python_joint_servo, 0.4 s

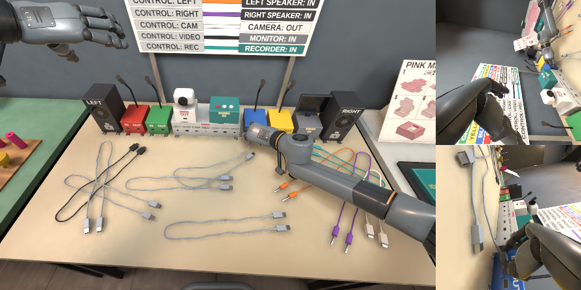R joints 28 53 -57 90 -23 -2 36, 645 -128 40, 72 3 -69, 26 91 31, 4, tips 12 33 122, 25 62 124, 6 45 63, -14 43 56. L joints 17 72 13 124 93 -56 -49, 575 270 400, 73 -5 -68, -18 95 -26, 96, tips 17 13 122, 29 -106 123, 6 -107 125, -18 -107 121. Torso joints 630. Base. Head 0 50. Camera 127 0 600, 64 0 -77, 0 -100 0
right.servo_j([0.489, 0.917, -0.989, 1.578, -0.402, -0.038, 0.623])
right.gripper.move(0.004)
right.move_thumb(0.012, 0.033, 0.122)
right.move_index(0.025, 0.062, 0.124)
right.move_middle(0.006, 0.045, 0.063)
right.move_ring(-0.014, 0.043, 0.056)
left.servo_j([0.293, 1.260, 0.233, 2.164, 1.630, -0.984, -0.852])
left.gripper.move(0.096)
left.move_thumb(0.017, 0.013, 0.122)
left.move_index(0.029, -0.106, 0.123)
left.move_middle(0.006, -0.107, 0.125)
left.move_ring(-0.018, -0.107, 0.121)
torso.move(0.630)
base.move(0.000, 0.000, 0.000)
head.move(-0.001, 0.874)

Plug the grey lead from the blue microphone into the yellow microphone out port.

right.servo_j([0.494, 0.973, -1.005, 1.653, -0.391, -0.072, 0.646])
right.gripper.move(0.010)
right.move_thumb(0.014, 0.027, 0.123)
right.move_index(0.025, 0.064, 0.124)
right.move_middle(0.006, 0.044, 0.068)
right.move_ring(-0.014, 0.042, 0.061)
left.servo_j([0.292, 1.260, 0.235, 2.165, 1.629, -0.985, -0.852])
